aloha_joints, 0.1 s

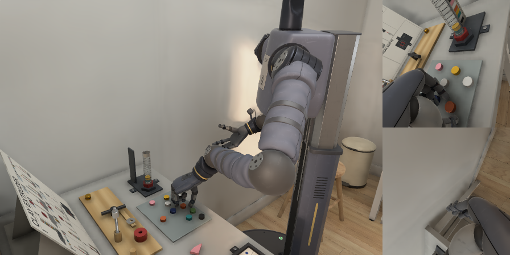R joints -60 19 -12 128 -69 -15 -124, 272 -201 95, 94 32 11, 20 -25 -95, 96, tips 15 -12 123, 21 106 124, 4 106 125, -13 107 122, -28 104 102. L joints 29 59 -80 123 0 -64 85, 383 219 22, 1 0 -100, -100 -1 -1, 18, tips 15 -24 124, 15 -70 126, 7 -44 74, -10 -40 66, -21 -39 60. Torso joints 727. Base. Camera 279 1027 638, 9 -92 -38, -100 -10 0
[0.502, 1.035, -1.393, 2.146, 0.004, -1.114, 1.489, 0.19, 0.015, -0.024, 0.124, 0.015, -0.070, 0.126, 0.007, -0.044, 0.074, -0.010, -0.040, 0.066, -0.021, -0.039, 0.060, -1.039, 0.338, -0.206, 2.227, -1.203, -0.264, -2.171, 1.00, 0.015, -0.012, 0.123, 0.021, 0.106, 0.124, 0.004, 0.106, 0.125, -0.013, 0.107, 0.122, -0.028, 0.104, 0.102, 0.727, 0.000, 0.000, 0.000]

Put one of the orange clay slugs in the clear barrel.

[0.501, 1.034, -1.393, 2.147, 0.003, -1.115, 1.490, 0.18, 0.015, -0.026, 0.124, 0.015, -0.067, 0.126, 0.007, -0.044, 0.075, -0.010, -0.040, 0.066, -0.021, -0.040, 0.059, -1.039, 0.338, -0.206, 2.227, -1.203, -0.264, -2.171, 1.00, 0.015, -0.012, 0.123, 0.021, 0.106, 0.124, 0.004, 0.106, 0.125, -0.013, 0.107, 0.122, -0.028, 0.104, 0.102, 0.727, 0.000, 0.000, 0.000]
